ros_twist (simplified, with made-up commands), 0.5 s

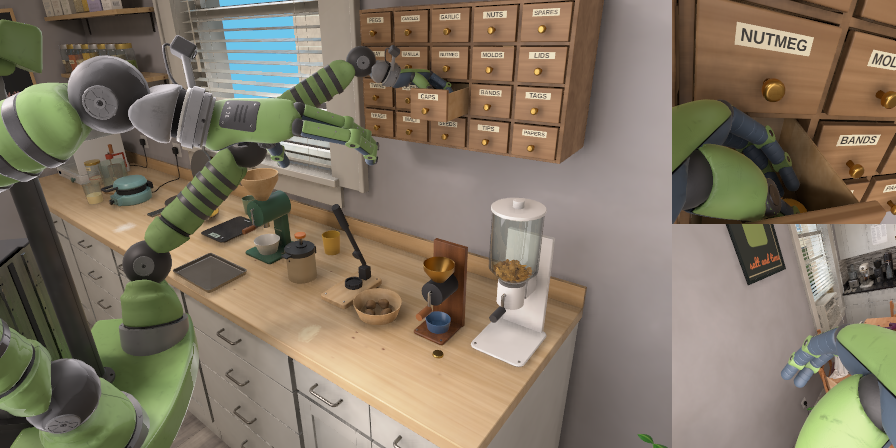R 550 -301 712, 55 57 -62, 81 -56 20, 118, tips 15 -28 141, 23 110 144, 6 110 144. L 876 387 615, 57 -44 -69, -72 -67 -17, 36, tips 16 -17 147, 23 -67 144, 6 -68 144. Camera 555 -899 888, 1 91 -41, 100 -4 -7

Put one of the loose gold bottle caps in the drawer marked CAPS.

right_twist: {linear: {x: 0.000, y: 0.000, z: 0.000}, angular: {x: 0.00, y: 0.00, z: 0.00}}
right_gripper: {position: 0.118}
right_thumb: {thumb_x: 0.000, thumb_y: 0.000, thumb_z: 0.000}
right_index: {index_x: 0.000, index_y: 0.000, index_z: 0.000}
right_middle: {middle_x: 0.000, middle_y: 0.000, middle_z: 0.000}
left_twist: {linear: {x: -0.033, y: 0.023, z: 0.066}, angular: {x: 0.06, y: -0.09, z: 0.34}}
left_gripper: {position: 0.042}
left_thumb: {thumb_x: -0.001, thumb_y: 0.002, thumb_z: 0.000}
left_index: {index_x: 0.000, index_y: 0.000, index_z: 0.000}
left_middle: {middle_x: 0.000, middle_y: 0.000, middle_z: 0.000}
